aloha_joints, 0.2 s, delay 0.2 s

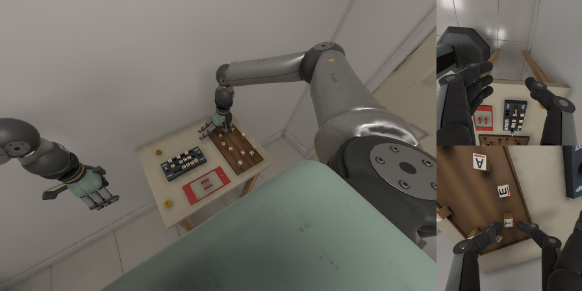R joints 86 49 -108 89 -67 0 58, 546 -315 860, 1 6 -100, 31 95 6, 21, tips 0 -20 145, 23 103 129, 0 18 146, -23 101 131. L joints 103 40 -115 114 -71 2 -18, 471 200 949, 0 0 -100, 100 0 0, 52, tips 0 35 145, 23 -34 147, 0 -34 147, -23 -34 147. Torso joints 785. Base. Head -31 56. Camera 116 -38 1500, 48 -29 -83, -52 -85 0
[1.798, 0.707, -2.007, 1.990, -1.240, 0.043, -0.322, 0.41, 0.000, 0.035, 0.145, 0.023, -0.034, 0.147, 0.000, -0.034, 0.147, -0.023, -0.034, 0.147, 1.503, 0.854, -1.882, 1.547, -1.163, -0.003, 1.009, 0.16, 0.000, -0.020, 0.145, 0.023, 0.103, 0.129, 0.000, 0.018, 0.146, -0.023, 0.101, 0.131, 0.785, 0.000, 0.000, 0.000, -0.548, 0.972]

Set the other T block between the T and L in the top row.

[1.798, 0.707, -2.007, 1.991, -1.240, 0.043, -0.322, 0.41, 0.000, 0.035, 0.145, 0.023, -0.034, 0.146, 0.000, -0.034, 0.146, -0.023, -0.034, 0.146, 1.474, 0.844, -1.886, 1.527, -1.136, -0.013, 0.998, 0.16, 0.000, -0.019, 0.144, 0.023, 0.102, 0.130, 0.000, 0.019, 0.146, -0.023, 0.103, 0.129, 0.785, 0.000, 0.000, 0.000, -0.547, 0.973]
